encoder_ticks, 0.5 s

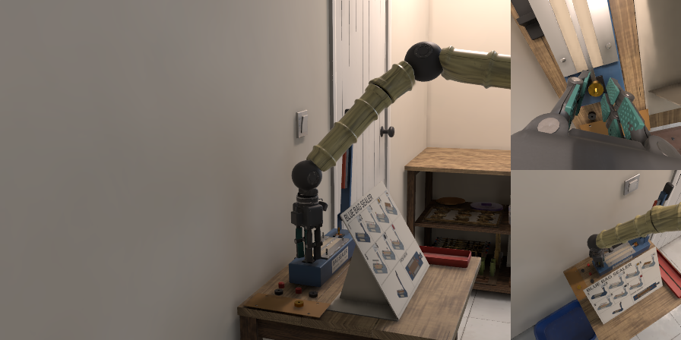R joints 108 46 24 72 -53 -48 -9, 807 -587 94, -1 0 -100, -23 97 0, 31. Torso joints 758. Base. Camera 1432 1053 691, -27 -94 -19, -96 28 -3
3281,2567,2322,2870,1440,1499,1944,31,758,0,0,2048

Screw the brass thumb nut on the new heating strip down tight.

3247,2605,2410,2867,1359,1456,1463,16,758,0,0,2048
